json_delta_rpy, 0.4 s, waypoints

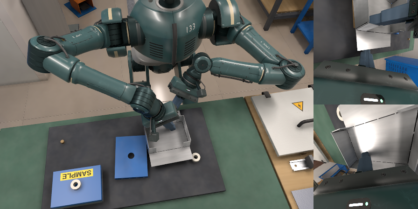R 411 -54 907, 1 44 -90, 3 -90 -44, 0. L 334 -39 888, 39 -54 -74, -23 -84 49, 0. Base. Camera 798 -166 1669, -54 8 -84, 16 99 0

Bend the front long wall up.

{"right": {"position": {"x": -1.0, "y": 0.4, "z": -16.8}, "rotation": {"roll": -0.8, "pitch": 0.7, "yaw": 0.1}, "grip": 0.01}, "left": {"position": {"x": 22.2, "y": 0.9, "z": 32.3}, "rotation": {"roll": -0.7, "pitch": 7.0, "yaw": 0.7}}, "base": {"forward": 0.5, "left": 0.1, "turn_left": 0.0}}
